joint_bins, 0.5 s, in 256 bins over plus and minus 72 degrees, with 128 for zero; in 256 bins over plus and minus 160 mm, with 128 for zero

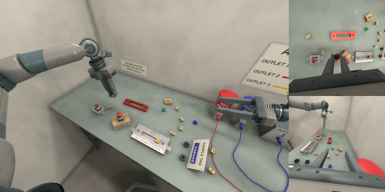R joints 6 65 -1 113 -55 55 -58, 537 -310 1034, 37 88 -31, 92 -39 0, 69. L joints 89 53 -83 108 -79 88 44, 564 252 1007, -5 -22 -97, -19 -96 23, 21. Torso joints 706. Base. Head 8 44. Camera 136 11 1435, 71 10 -70, 14 -99 0

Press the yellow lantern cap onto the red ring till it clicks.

128 128 128 128 128 128 128 138 118 147 128 128 117 120 92 1 128 128 128 128 128 128
